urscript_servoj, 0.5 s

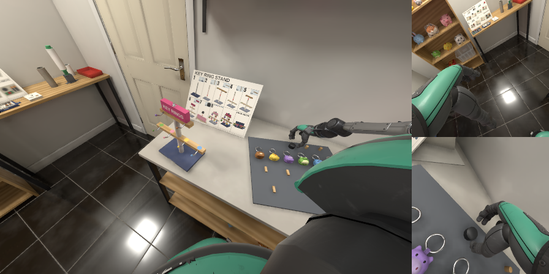R joints 48 97 -88 75 134 -14 -31, 340 -685 851, 1 -1 -100, 94 -33 1, 46, tips 15 16 124, 23 77 125, 6 77 125, -10 40 66, -21 39 60. L joints 81 132 -40 126 108 -82 41, 252 463 1276, 11 -17 -98, -82 -57 1, 96, tips 15 12 123, 21 -106 124, 4 -106 125, -13 -107 122, -28 -104 102. Torso joints 321. Base. Head -25 43. Camera 98 -35 1379, 63 -31 -71, -42 -91 2
servoj([0.8327, 1.6933, -1.5417, 1.3141, 2.3345, -0.2441, -0.5455]) # right
rq_move(134) # right
set_thumb([0.015, 0.016, 0.124]) # right
set_index([0.023, 0.077, 0.125]) # right
set_middle([0.006, 0.077, 0.125]) # right
set_ring([-0.010, 0.040, 0.066]) # right
set_little([-0.021, 0.039, 0.060]) # right
servoj([1.4189, 2.3119, -0.6945, 2.1954, 1.8931, -1.4257, 0.7214]) # left
rq_move(0) # left
set_thumb([0.015, 0.012, 0.123]) # left
set_index([0.021, -0.106, 0.124]) # left
set_middle([0.004, -0.106, 0.125]) # left
set_ring([-0.013, -0.107, 0.122]) # left
set_little([-0.028, -0.104, 0.102]) # left
set_torso([0.321])
set_base([0.000, 0.000, 0.0000])
set_head([-0.4353, 0.7477])

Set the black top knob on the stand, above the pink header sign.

servoj([0.8755, 1.6290, -1.6407, 1.2539, 2.5277, -0.2034, -0.7322]) # right
set_middle([0.006, 0.077, 0.126]) # right
set_ring([-0.010, 0.040, 0.065]) # right
set_base([0.000, 0.000, -0.0002])
set_head([-0.4362, 0.7453])
